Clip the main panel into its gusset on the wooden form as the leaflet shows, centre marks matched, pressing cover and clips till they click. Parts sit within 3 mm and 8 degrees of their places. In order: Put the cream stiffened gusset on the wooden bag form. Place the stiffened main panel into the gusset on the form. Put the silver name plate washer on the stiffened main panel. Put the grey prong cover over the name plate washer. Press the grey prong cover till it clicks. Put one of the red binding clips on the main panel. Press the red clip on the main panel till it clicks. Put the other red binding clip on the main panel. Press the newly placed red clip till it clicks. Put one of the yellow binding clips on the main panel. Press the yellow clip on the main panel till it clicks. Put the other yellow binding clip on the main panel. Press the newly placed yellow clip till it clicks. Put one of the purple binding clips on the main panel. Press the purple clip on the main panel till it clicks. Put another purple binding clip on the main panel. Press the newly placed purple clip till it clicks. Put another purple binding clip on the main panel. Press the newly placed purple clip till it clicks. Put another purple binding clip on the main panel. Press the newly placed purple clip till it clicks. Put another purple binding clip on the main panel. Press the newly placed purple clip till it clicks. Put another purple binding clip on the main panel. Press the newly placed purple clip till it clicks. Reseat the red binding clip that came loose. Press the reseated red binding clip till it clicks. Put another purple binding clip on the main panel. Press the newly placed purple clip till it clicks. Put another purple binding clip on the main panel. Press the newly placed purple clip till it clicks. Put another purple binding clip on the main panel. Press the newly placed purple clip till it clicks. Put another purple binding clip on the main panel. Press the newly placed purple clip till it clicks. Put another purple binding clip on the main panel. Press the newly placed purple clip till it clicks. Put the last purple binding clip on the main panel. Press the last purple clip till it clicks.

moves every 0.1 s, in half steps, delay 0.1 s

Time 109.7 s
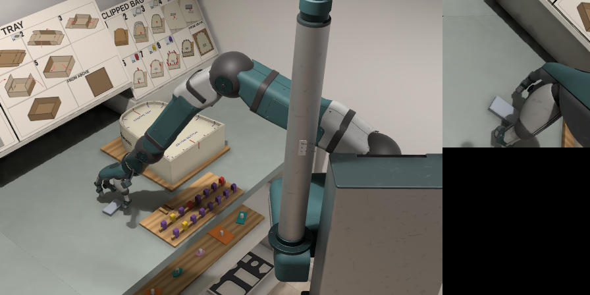C537 R427784568493600495415497553043t516507620i515586621m506544574e507665534

R498504502t499503498i500499500
R498504502502500502500t500509497i500493499m500500498
R498504502t500500499i500501499m501500500
R498502502t500508497i501492495m500500499
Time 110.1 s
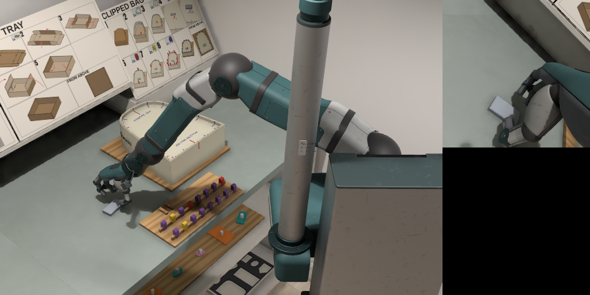C537 R427785568493600495415496553028t516517610i516577612m506544574e507666534

Rt502516493i503484491m500500497
R500500500500500500500t500499499i500501499m500500501
Rt500493500m500500502
hold
